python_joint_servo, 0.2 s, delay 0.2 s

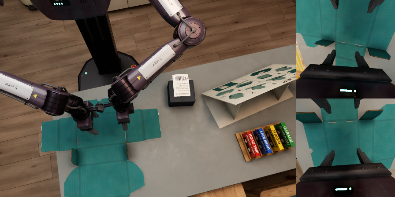R joints 69 24 -91 88 -63 -21 57, 495 -9 93, 17 20 -96, 99 -2 17, 71. L joints 65 37 -86 97 -70 -33 53, 499 119 100, 26 -3 -96, -96 -1 -26, 62. Torso joints 821. Base. Camera 741 189 1075, -32 4 -95, 13 99 0
right.servo_j([1.211, 0.417, -1.593, 1.534, -1.101, -0.371, 1.000])
right.gripper.move(0.071)
left.servo_j([1.142, 0.638, -1.494, 1.692, -1.230, -0.570, 0.932])
left.gripper.move(0.062)
torso.move(0.821)
base.move(0.000, 0.000, 0.000)

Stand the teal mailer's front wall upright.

right.servo_j([1.120, 0.361, -1.583, 1.589, -1.145, -0.312, 1.100])
right.gripper.move(0.100)
left.servo_j([1.246, 0.665, -1.666, 1.896, -1.284, -0.456, 1.184])
left.gripper.move(0.100)
